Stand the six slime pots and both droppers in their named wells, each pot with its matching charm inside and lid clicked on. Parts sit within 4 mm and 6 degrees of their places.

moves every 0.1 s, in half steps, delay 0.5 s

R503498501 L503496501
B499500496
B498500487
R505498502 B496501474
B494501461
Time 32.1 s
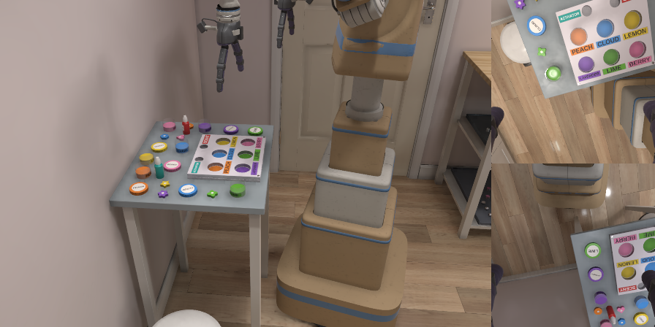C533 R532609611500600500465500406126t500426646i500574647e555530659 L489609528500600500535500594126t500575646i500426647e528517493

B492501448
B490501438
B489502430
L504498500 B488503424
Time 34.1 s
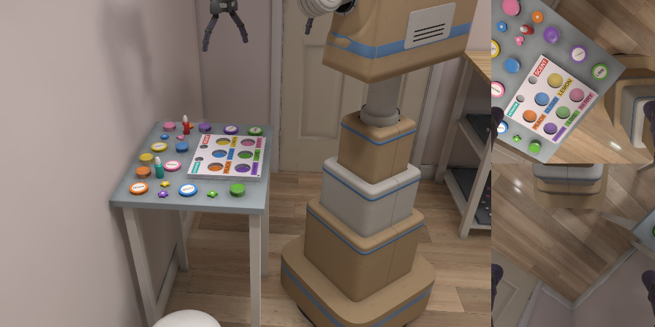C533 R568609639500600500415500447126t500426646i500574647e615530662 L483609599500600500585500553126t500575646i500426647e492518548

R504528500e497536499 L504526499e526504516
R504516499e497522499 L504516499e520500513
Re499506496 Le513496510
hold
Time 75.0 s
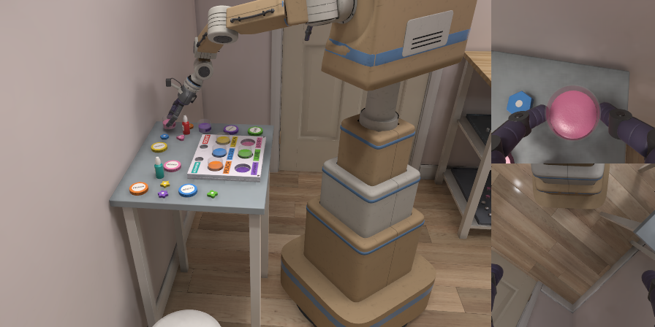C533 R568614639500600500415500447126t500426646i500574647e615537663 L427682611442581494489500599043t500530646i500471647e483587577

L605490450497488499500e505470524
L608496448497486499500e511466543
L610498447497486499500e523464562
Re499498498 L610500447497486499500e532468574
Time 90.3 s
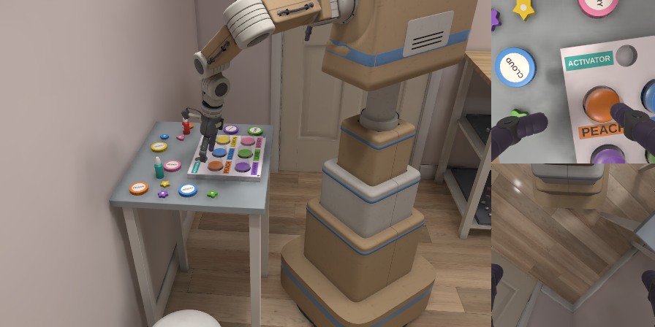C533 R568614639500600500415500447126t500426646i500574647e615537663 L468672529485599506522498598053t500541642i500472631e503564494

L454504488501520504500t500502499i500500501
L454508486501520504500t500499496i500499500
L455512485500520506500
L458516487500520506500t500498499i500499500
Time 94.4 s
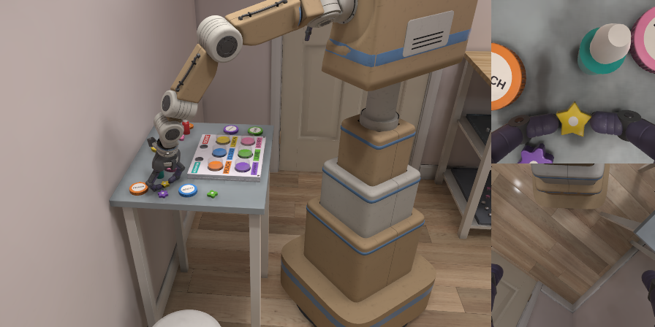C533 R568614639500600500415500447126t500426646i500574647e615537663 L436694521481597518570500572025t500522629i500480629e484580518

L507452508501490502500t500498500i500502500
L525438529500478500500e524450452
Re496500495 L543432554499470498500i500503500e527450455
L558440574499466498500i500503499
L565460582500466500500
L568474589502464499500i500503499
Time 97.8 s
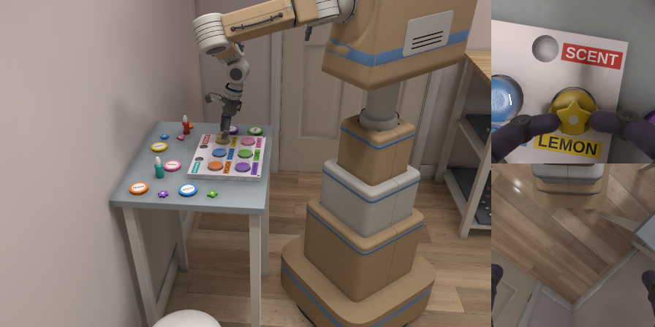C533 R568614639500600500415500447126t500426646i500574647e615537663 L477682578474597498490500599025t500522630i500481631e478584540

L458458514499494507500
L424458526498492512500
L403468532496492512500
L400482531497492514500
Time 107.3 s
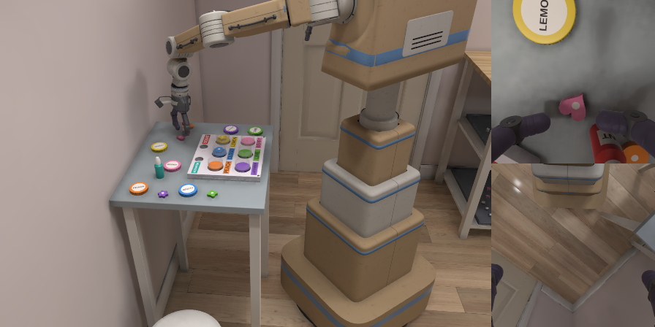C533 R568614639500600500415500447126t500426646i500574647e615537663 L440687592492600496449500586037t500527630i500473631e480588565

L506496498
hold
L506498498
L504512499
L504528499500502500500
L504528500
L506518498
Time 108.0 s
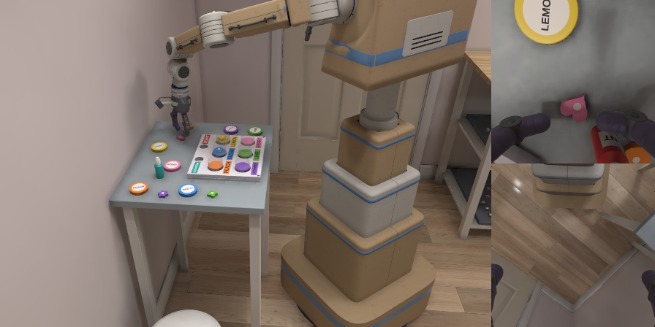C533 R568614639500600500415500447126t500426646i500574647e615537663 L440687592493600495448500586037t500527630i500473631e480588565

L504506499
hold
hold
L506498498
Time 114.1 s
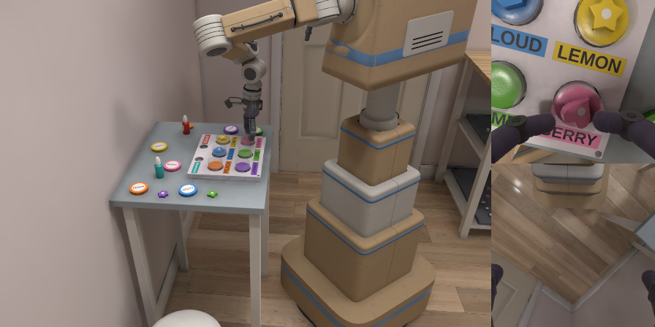C533 R568614639500600500415500447126t500426646i500574647e615537663 L500682575492600499481500598034t500526630i500476630e478585539

L419488561497486508500
L417492561497486508500
L418494559499486507500
L420496558499486509500
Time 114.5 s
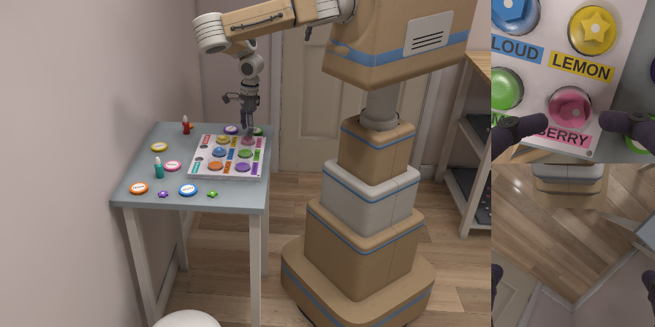C533 R568614639500600500415500447126t500426646i500574647e615537663 L496679578490599498479500598042t500529630i500471631e478583541

L420500558497486510500
L417504561497486510500e512500579
L419508561497486510500
L423518556497486510500
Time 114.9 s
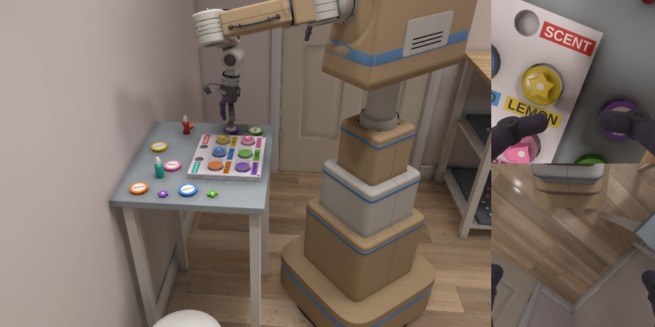C533 R568614639500600500415500447126t500426646i500574647e615537663 L478677590486599494469501595042t500529630i500471631e477583550

L429532550497486508500
L449538535499490509500
L471536520501492508500
L488524509500496506500
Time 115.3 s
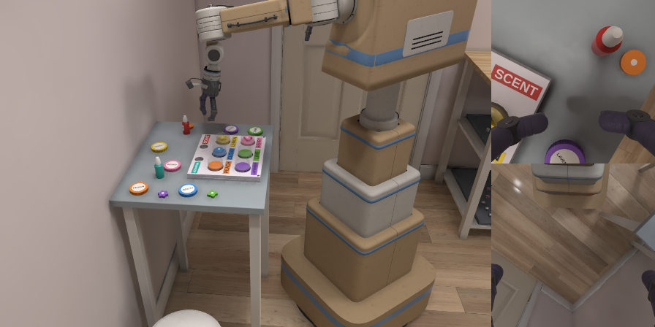C533 R568614639500600500415500447126t500426646i500574647e615537663 L461677602483598491459501591042t500529630i500471631e478583563

hold
hold
hold
L505496496
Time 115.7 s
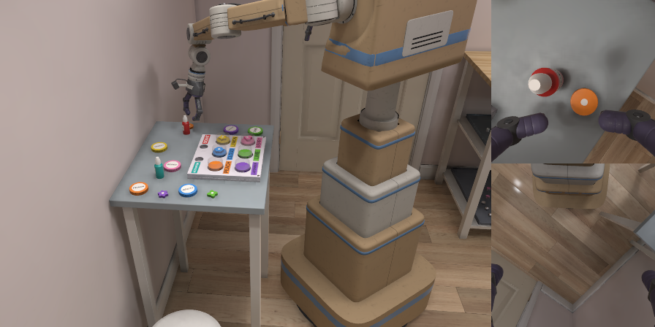C533 R568614639500600500415500447126t500426646i500574647e615537663 L446683613480597487450501587042t500529630i500471631e487588583

hold
L505504496
L507522495e529526523
L506530493e539536527
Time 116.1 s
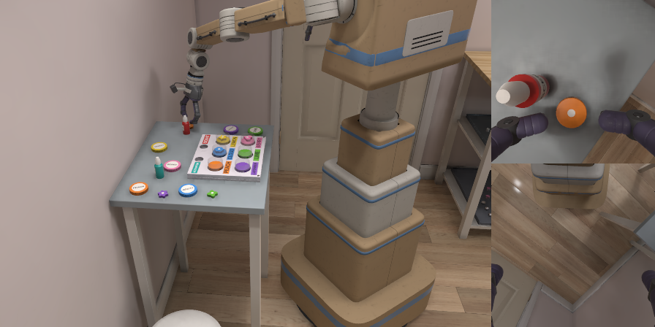C533 R568614639500600500415500447126t500426646i500574647e615537663 L444687614478597487449500586042t500529630i500471631e492592589

L507524495e539538523
L506512498e529528514
Le516514507
hold
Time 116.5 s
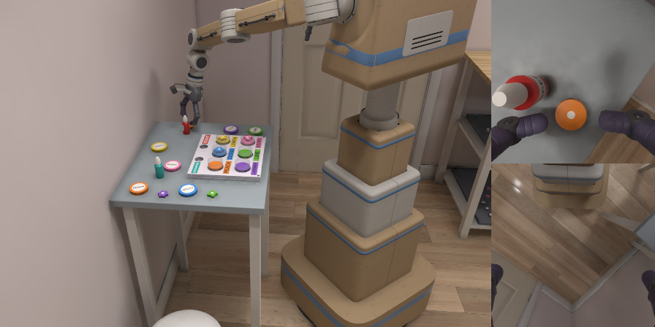C533 R568614639500600500415500447126t500426646i500574647e615537663 L444688614478597487449500586042t500529630i500471631e493593590

hold
Li500500501
Lt500494501i500504501
L507498495
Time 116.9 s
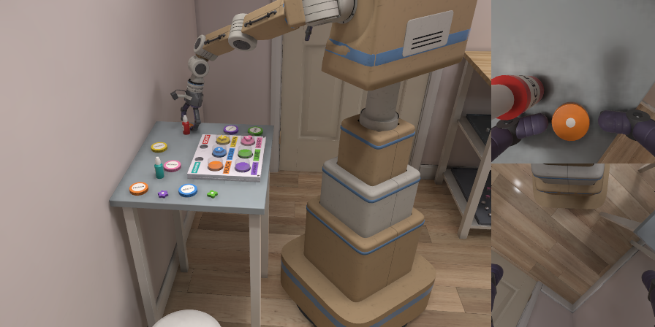C533 R568614639500600500415500447126t500426646i500574647e615537663 L443693614478597487449500586041t500529630i500471630e499599595

L507500495t500496500i500504500
Lt500498500i500505501
hold
Lt500503501i500504501
Lt500502500i500501500
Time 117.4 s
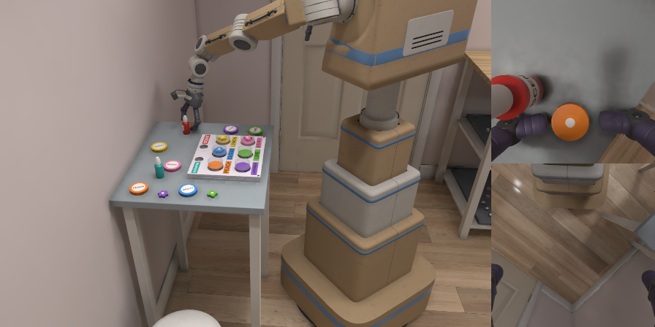C533 R568614639500600500415500447126t500426646i500574647e614537663 L443693614478597487449500586039t500528630i500472630e500600595

Lt500500499i500502499
Lt500498500i500503500
L507498495i500502500
hold
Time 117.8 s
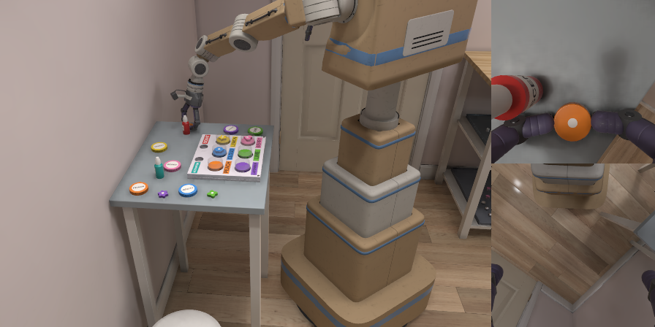C533 R568614639500600500415500447126t500426646i500574647e614537663 L443693614478597487449500586030t500524630i500478630e500600595

L507494495
L505488496e487486494
L505476496e468468485
L504458494501502502500e448452471
L506434493500506500500i500503500e439432451
L509402486500508500500
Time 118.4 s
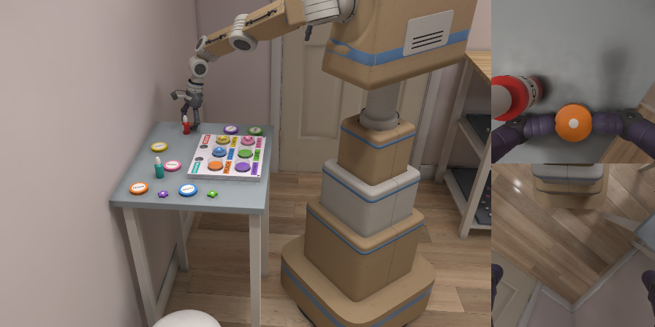C533 R568614639500600500415500447126t500426646i500574647e614537663 L443694614478597487449500586029t500523629i500478629e500600595

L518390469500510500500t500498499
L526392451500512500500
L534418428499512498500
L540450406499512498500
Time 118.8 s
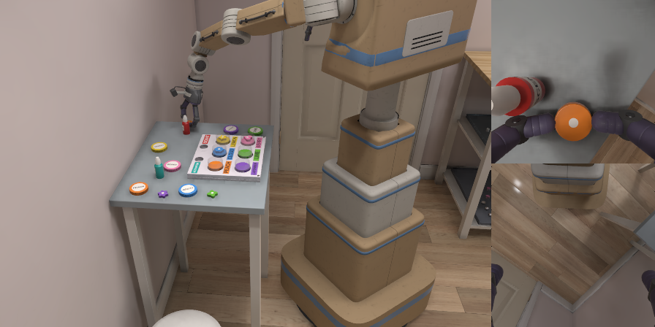C533 R568614639500600500415500447126t500426646i500574647e615537663 L443689614477596487450499586029t500523630i500478630e494594591

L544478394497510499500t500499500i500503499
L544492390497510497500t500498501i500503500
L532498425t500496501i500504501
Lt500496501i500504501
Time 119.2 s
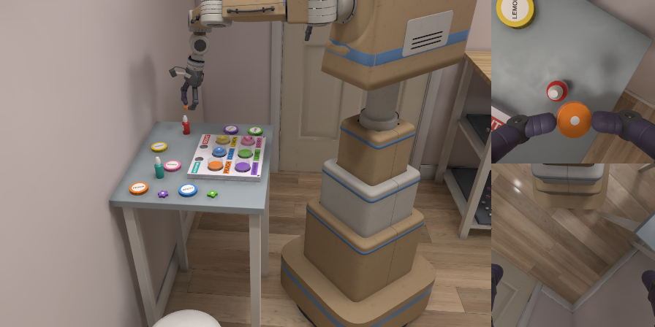C533 R568614639500600500415500447126t500426646i500574647e615537663 L446668607475596490456498590027t500522629i500479630e480576573

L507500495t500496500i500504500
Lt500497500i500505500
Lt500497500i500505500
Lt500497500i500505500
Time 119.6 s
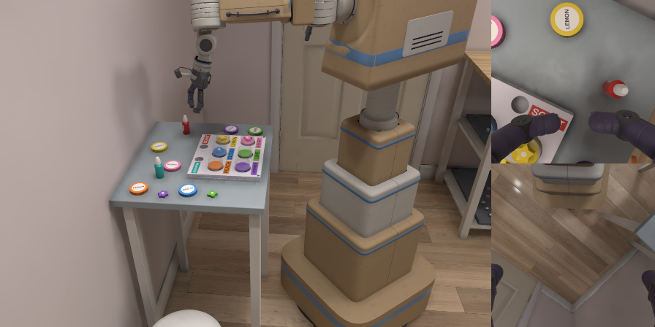C533 R568614639500600500415500447126t500426646i500574647e615537663 L454664587475596491463499593022t500520629i500482630e476572550

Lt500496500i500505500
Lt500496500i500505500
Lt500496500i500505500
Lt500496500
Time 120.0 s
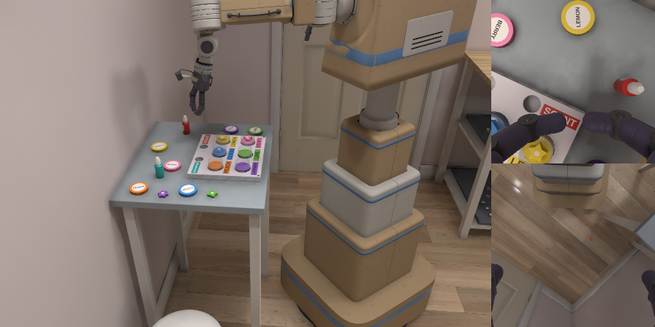C533 R568614639500600500415500447126t500426646i500574647e615537663 L455664585476597491463500593012t500516630i500487630e476572546

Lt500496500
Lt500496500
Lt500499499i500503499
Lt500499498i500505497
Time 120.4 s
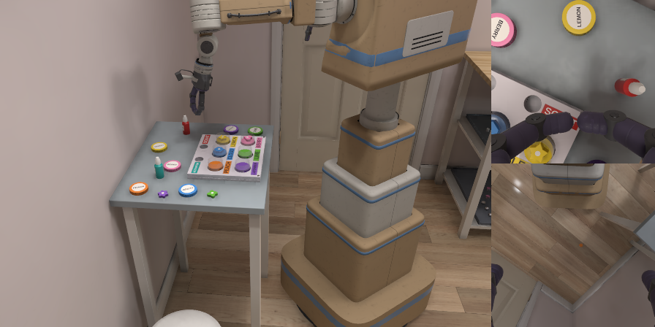C533 R568614639500600500415500447126t500426646i500574647e615537663 L455664585476597491463500593001t500511630i500493631e476572546

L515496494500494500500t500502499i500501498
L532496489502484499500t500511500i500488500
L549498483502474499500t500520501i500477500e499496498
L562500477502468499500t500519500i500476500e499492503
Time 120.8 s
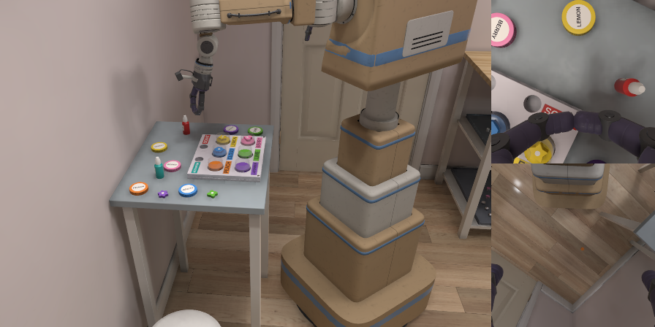C533 R568614639500600500415500447126t500426646i500574647e615537663 L455664585476597490463500593000t500508631i500494631e476572546

L570500476503464497500i500484500e499486507
L574500475503462497500
L574500475503460497500
L573502473503460497500e499494509
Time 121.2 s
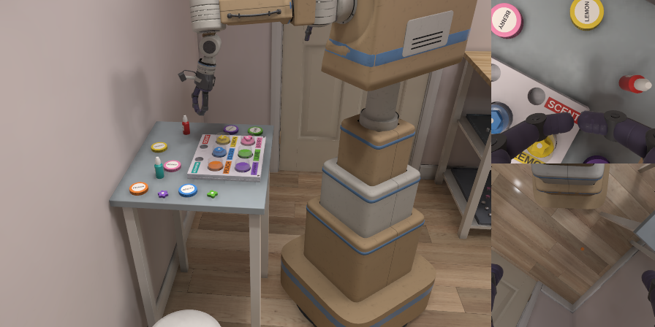C533 R568614639500600500415500447126t500426646i500574647e615537663 L459664584477597490457499590009t500515630i500490631e476572545

L573502473503460497500
L572500476503462497500
L572500476500462496500
L571500474500462496500
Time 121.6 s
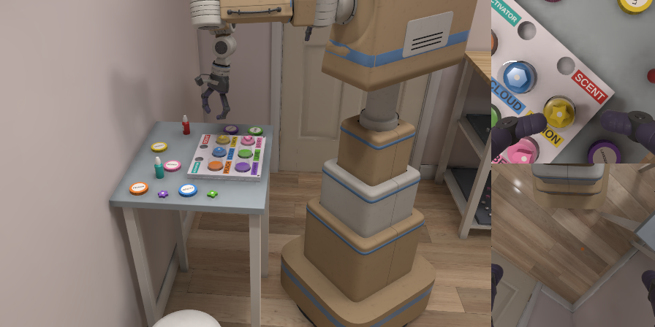C533 R568614639500600500415500447126t500426646i500574647e615538663 L472665579481597486435498576045t500531630i500470631e476570545

L571500474503462497500
L572500476503462497500
L563500479503468497500
L550500484501474497500
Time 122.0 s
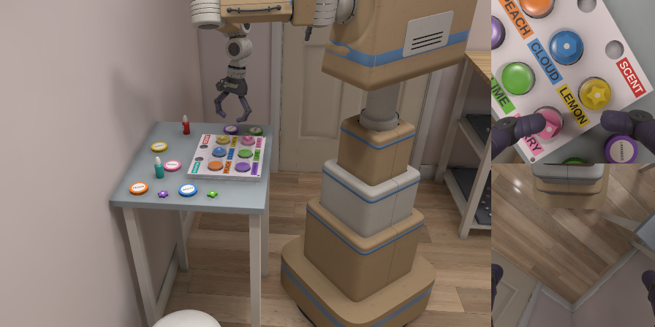C533 R568614639500600500415500447126t500426646i500574647e615537663 L487666574487598484417498556045t500531630i500470631e476570546

L530500490501484497500
L513498495
hold
hold
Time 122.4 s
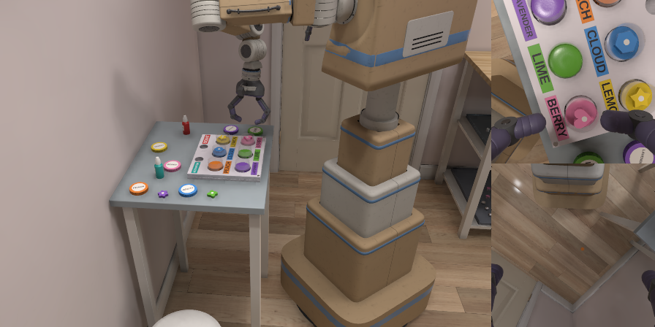C533 R568614639500600500415500447126t500426646i500574647e615537663 L502667569493598483405499532045t500531630i500470631e476572548

hold
B502499500
B505498498
B510496497
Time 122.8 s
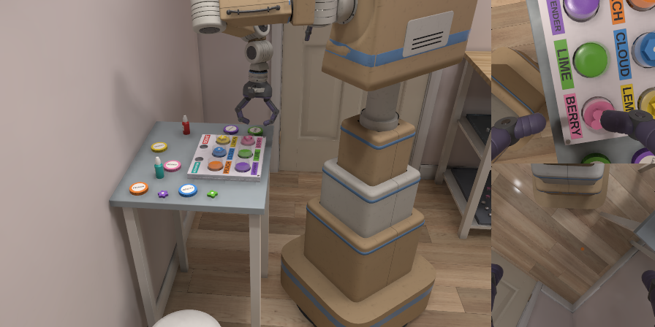C533 R568614639500600500415500447126t500426646i500574647e615537663 L506667567496599484403500523045t500531630i500470631e476573549

B516494495
B521491494
B526489492
B530488491
B534486489
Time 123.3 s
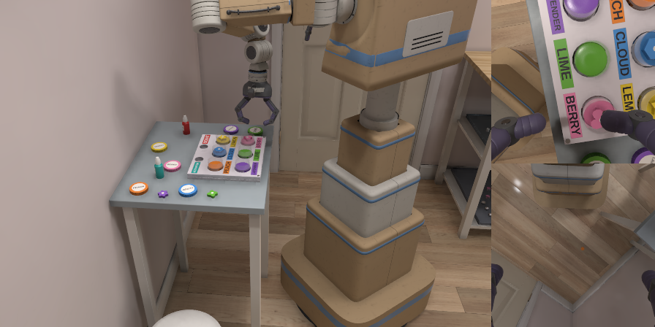C533 R568614639500600500415500447126t500426646i500574647e615537664 L506667568496599484403500523045t500531630i500470631e476573550

B538484488
B542483487
B544482486
B547480486
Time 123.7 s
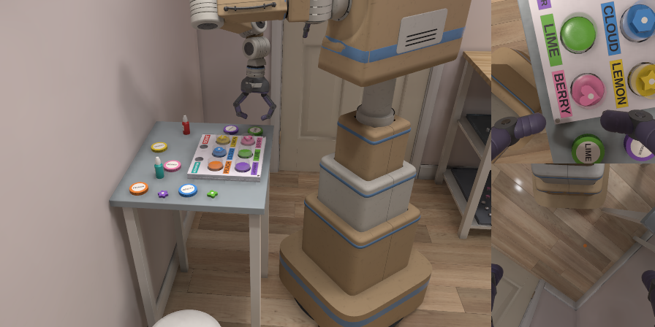C533 R567614651500600500414500449126t500426646i500574647e615538676 L504667581496599484403500525045t500531630i500470631e473573565

B547480486
B550479485
B550479484
B550479484
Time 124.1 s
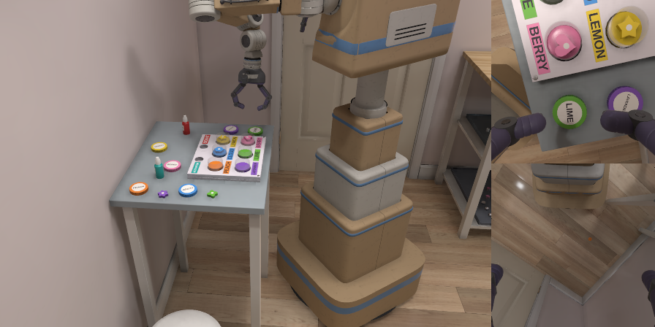C533 R567614667500600500413500452126t500426646i500574647e615537689 L502667598495599484404500528045t500531630i500470631e470573581

B549479485
B549479485
B548480485
B545482486
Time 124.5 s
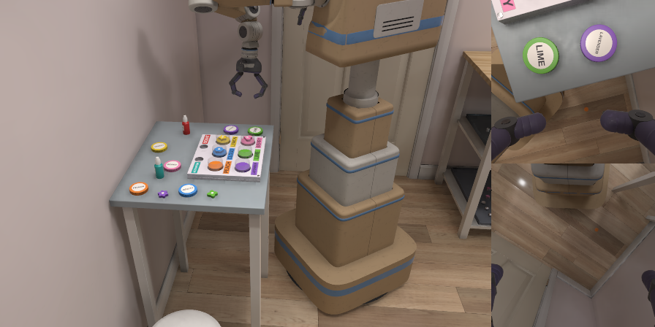C533 R567614689500600500411500455126t500426646i500574647e616537709 L499667624495599484405500532045t500531630i500470631e467573608

B542483487
B540483488
B536485489
B531487490
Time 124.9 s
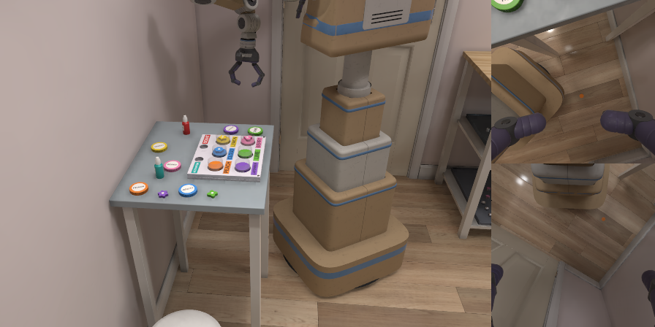C533 R569614713500600500409500459126t500426646i500574647e618537731 L498667651494599484407500536045t500531630i500470631e465573636

B527489491
B522491493
B518493495
B512495497
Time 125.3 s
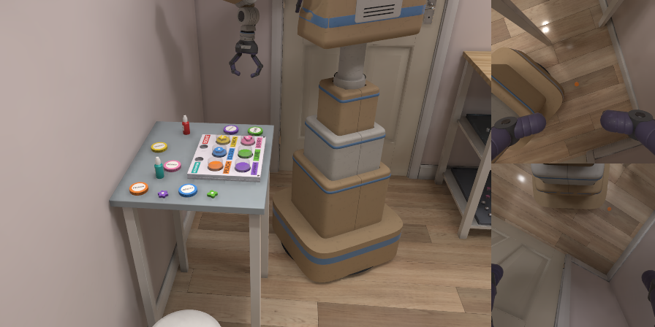C533 R571614736500600500407500463126t500426646i500574647e622537753 L498667676493599484408500540045t500531630i500470631e464573666

B508497498
hold
R504498499
hold
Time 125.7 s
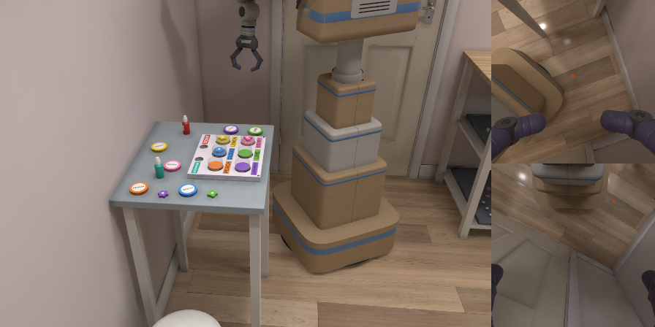C533 R573614747500600500406500465126t500426646i500574647e623537761 L498667689493599485409500542045t500531630i500470631e464573677

hold
hold
hold
hold
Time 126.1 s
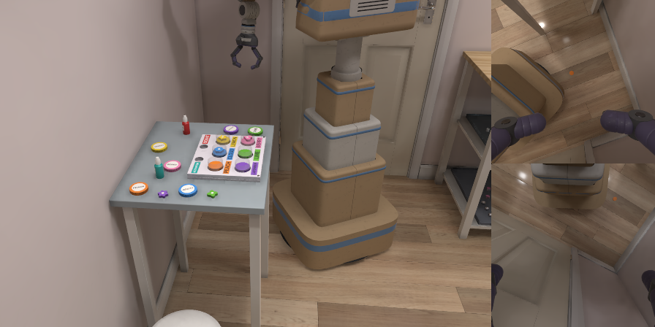C533 R573614751500600500406500466126t500426646i500574647e624537765 L498667694493599485410500543045t500531630i500470631e464573682

hold
L504498499
R504504499e497508499 L504504499e500512496
R504514499e497518499 L502512499e499528492
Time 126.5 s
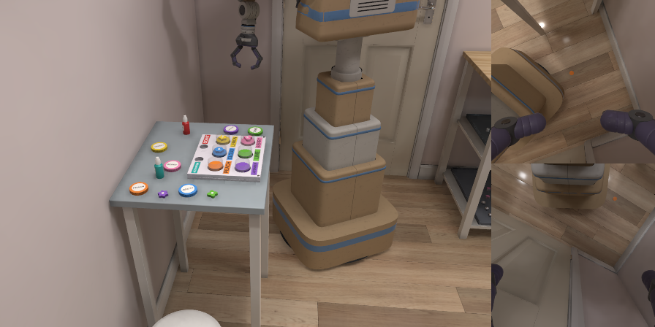C533 R573614751500600500406500466126t500426646i500574647e624537765 L498667694493599485410500543045t500531630i500470631e464573682

R504524499e497528499 L502522499e498540490
R504530499e497536499 L504530499e499548492
R504540499e497544499 L504538499e499556492
R504546499e496548501 L502546499e499560492
R504554499e495554504 L502554499e500562496
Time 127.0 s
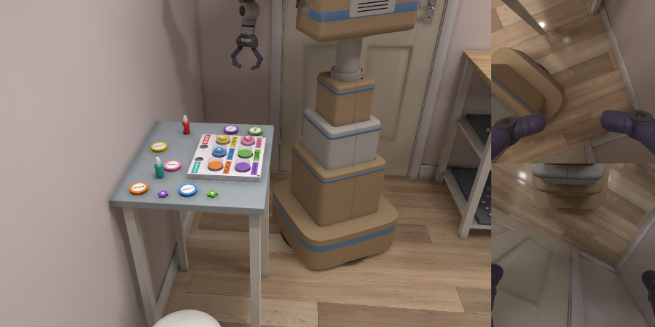C533 R573615751500600500406500466126t500426646i500574647e624538765 L498668694493599485409500543045t500531630i500470631e464574682

R502552499e494550502 L504550499e501554497
R504548499e496546501 L504546499e499548498
R504538499e497540499 L502536499e499542498
R503536497e498542501 L502536499e497542499
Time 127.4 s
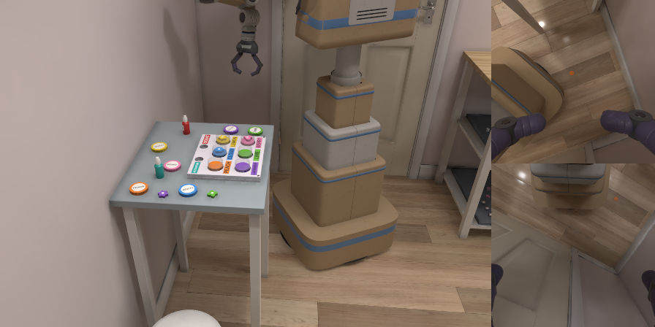C533 R573623751500600500406500466126t500426646i500574647e624545766 L498676694493599484410500543045t500531630i500470631e464583680

R503540497e496546501 L504540499e498544501
R504540499e496544501 L502540499e498542501
R504542499e496544501 L502542499e498542501
R504540499e498542501 L504538499e498542501
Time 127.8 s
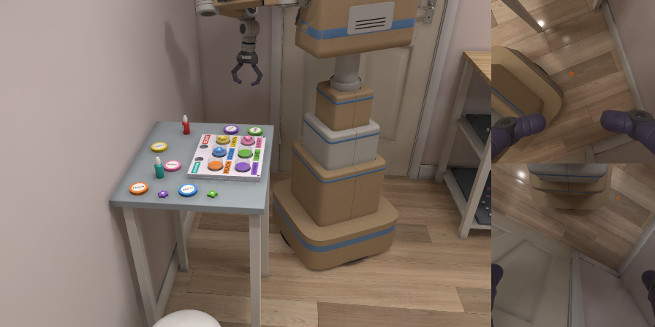C533 R573634751500600500406500466126t500426646i500574647e623555767 L498686694493599484410500543045t500531630i500470631e464595680

R502542499e496544501 L504540499e498544501
R502540499e496542501 L504538499e498542501
R504540499e496542501 L501540497e498542501
R504536499e498542501 L502536499e498540501
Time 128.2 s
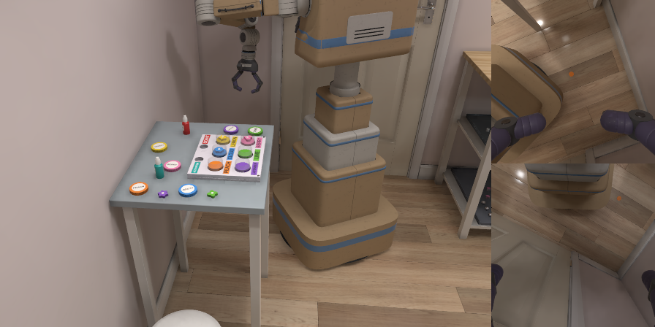C533 R573643751500600500406500466126t500426646i500574647e623564767 L498695694493599485409500543045t500531630i500470631e464604680

R504540499e496544501 L504538499e498544501
R504542499e497546503 L504542499e498544501
R504544499e497546503 L502544499e498544501
R502542499e496544501 L502540499e498544501
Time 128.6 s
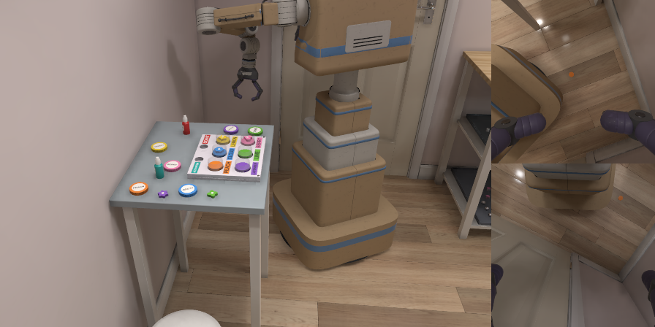C533 R573652751500600500406500466126t500426646i500574647e623573768 L498704694493599485409500543045t500531630i500470631e464613680

R502540499e496544501 L502538499500500500500e498544501
R504540499e497544503 L502538499e498544501
R504542499e497546503 L502542499e499544503
R502542499e497544503 L502542499e497544503
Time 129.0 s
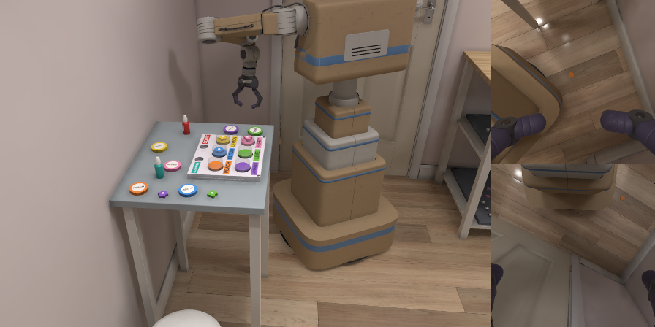C533 R573661751500600500406500466126t500426646i500574647e623582768 L498713694493599484410500543045t500531630i500470631e463622681

R501542497e497544503 L502542499e497546503
R503542497e495546504 L502540499e498546501
R504540499497500499500e496546506 L502538499e498544501
R502534499e498542505 L502530499e496538501
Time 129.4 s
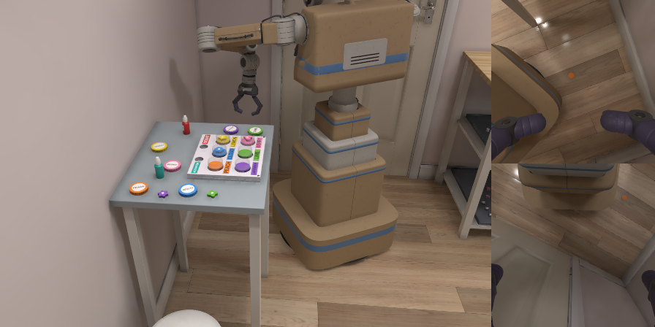C533 R573671751500600500406500466126t500426646i500574647e622593769 L498723694493599484409500542045t500531630i500470631e463633681

R503524501e499532503 L501520497498500501500e496528501
R504514499 L503512497
hold
hold
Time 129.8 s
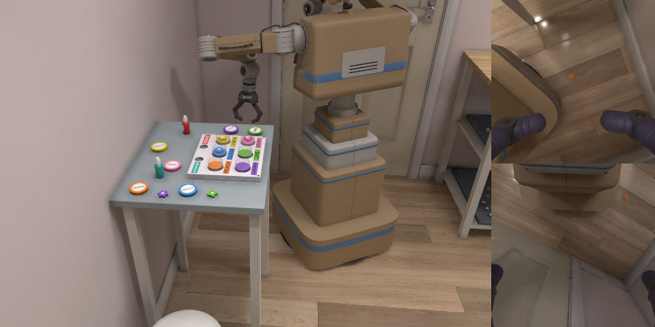C533 R573679751500600500406500466126t500426646i500574647e622600770 L498731694493599484409500543045t500531630i500470631e463640682

R502500499
L502498499
hold
L502498499
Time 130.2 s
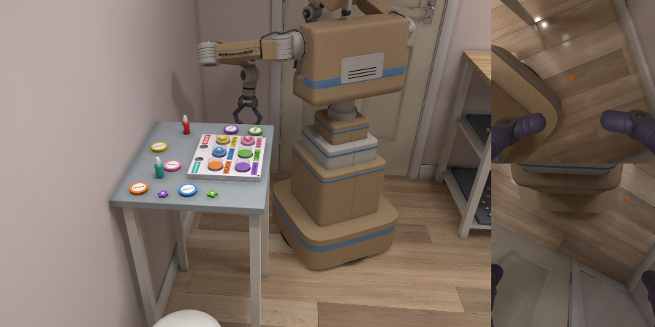C533 R573683751501600499406500466126t500426646i500574647e622607771 L498735694493598484410501543045t500531630i500470631e462646683

R504504499e501498497 L502502499e499506496
R502510499498500501500e501504497 L502508499e499512496
R502512499e500512500 L502512499e499516496
R502512499e496518501 L502512499e499514498
R504510499e494520502 L502510499500500500500e499510498
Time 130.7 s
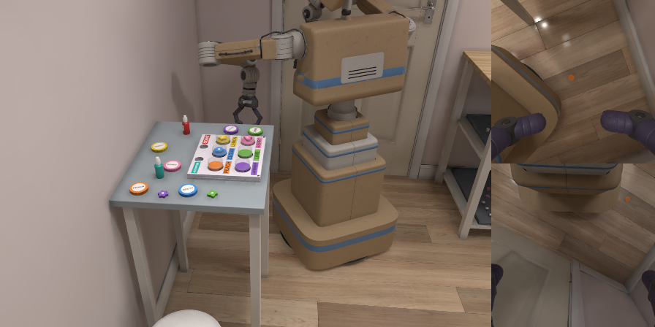C533 R573683751501600499406500466126t500426646i500574647e622607771 L498736693493598483410501543045t500531630i500470631e462647683

Re496516501 Le499506498
hold
hold
hold
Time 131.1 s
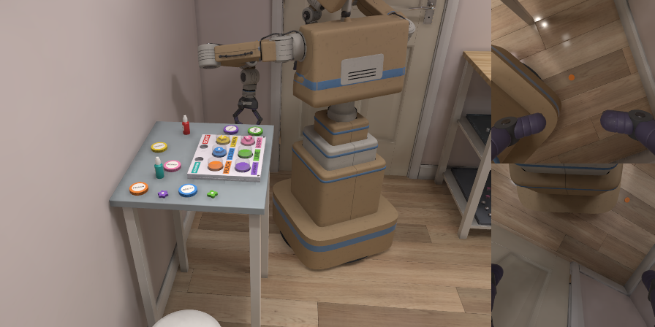C533 R573686752501600498406500466126t500426646i500574647e622607771 L498738694493598483410501543045t500531630i500470631e462649683

hold
B497500500
B487499500
B473498500
